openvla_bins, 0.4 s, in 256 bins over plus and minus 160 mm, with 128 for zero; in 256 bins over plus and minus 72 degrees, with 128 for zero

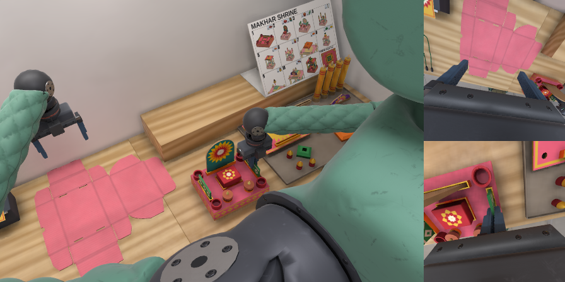R 145 80 1211, 3 67 74, 88 -36 29, 4. L -426 9 994, 4 67 74, 83 -44 35, 110. Base. Camera 1043, -4 -67 -74

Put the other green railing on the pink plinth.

127 127 128 128 128 127 41 128 128 128 128 128 128 255 128 128 128
